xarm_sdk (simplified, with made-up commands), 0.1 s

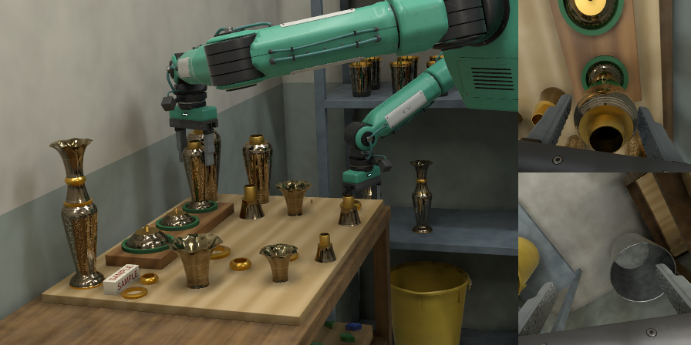R 561 -127 746, 0 0 -100, 0 100 0, 110. L 678 353 983, 0 0 -100, 100 5 0, 72. Base. Camera -692 1599 1394, 67 -71 -24, -74 -67 -6
right.set_servo_cartesian([560.9, -126.8, 746.1, 179.9, 0.0, -179.8])
right.set_gripper_position(850)
left.set_servo_cartesian([677.8, 352.6, 983.3, 179.9, -0.1, 92.9])
left.set_gripper_position(558)
base.move(0.0, 0.0, 0.0)

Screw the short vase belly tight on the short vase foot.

right.set_servo_cartesian([560.9, -126.7, 746.1, 179.9, 0.0, -179.8])
left.set_servo_cartesian([677.5, 353.7, 983.0, 179.5, -0.2, 119.4])
base.move(0.0, -0.2, 0.0)
